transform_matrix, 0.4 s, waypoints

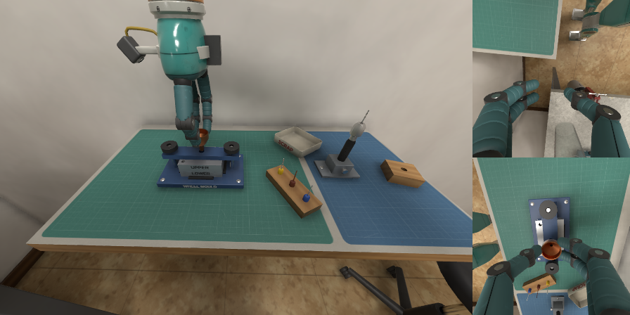R 432 66 96, -2 1 -100, 100 -3 -2, 24, tips 0 -22 145, 12 17 147, -12 19 146. L 296 338 131, 0 0 -100, -100 -2 0, 38, tips 0 28 145, 12 -27 147, -12 -27 147. Base. Head 0 40. Camera 193 0 238, 76 0 -64, 0 -100 0
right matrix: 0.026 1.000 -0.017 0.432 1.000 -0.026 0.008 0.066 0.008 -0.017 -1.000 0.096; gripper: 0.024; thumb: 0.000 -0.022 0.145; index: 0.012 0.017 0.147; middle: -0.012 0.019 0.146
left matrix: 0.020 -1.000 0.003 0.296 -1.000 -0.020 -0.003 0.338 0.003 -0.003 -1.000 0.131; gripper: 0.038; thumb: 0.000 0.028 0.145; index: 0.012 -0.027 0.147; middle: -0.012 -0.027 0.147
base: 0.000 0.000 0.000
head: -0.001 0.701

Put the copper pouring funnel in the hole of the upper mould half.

right matrix: 0.026 1.000 -0.017 0.432 1.000 -0.026 0.009 0.066 0.008 -0.017 -1.000 0.087; gripper: 0.008; thumb: 0.000 -0.017 0.144; index: 0.012 0.013 0.145; middle: -0.012 0.015 0.145
left index: 0.012 -0.027 0.146
